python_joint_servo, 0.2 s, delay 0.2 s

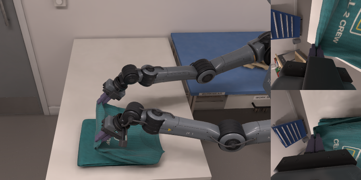R joints 66 -8 -12 37 5 -63 -80, 845 -116 968, 66 -1 -75, -75 0 -66, 6. L joints 66 -6 -11 37 -9 -61 -69, 845 107 969, 66 -8 -75, -75 -1 -66, 8. Torso joints 342. Base. Camera 765 843 1845, -6 -76 -64, -100 7 2
right.servo_j([1.152, -0.142, -0.216, 0.641, 0.087, -1.097, -1.391])
right.gripper.move(0.006)
left.servo_j([1.151, -0.101, -0.200, 0.654, -0.157, -1.073, -1.202])
left.gripper.move(0.008)
torso.move(0.342)
base.move(0.000, 0.000, 0.000)

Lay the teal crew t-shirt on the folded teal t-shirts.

right.servo_j([1.154, -0.143, -0.208, 0.624, 0.078, -1.061, -1.391])
right.gripper.move(0.005)
left.servo_j([1.144, -0.098, -0.207, 0.654, -0.157, -1.041, -1.207])
left.gripper.move(0.005)
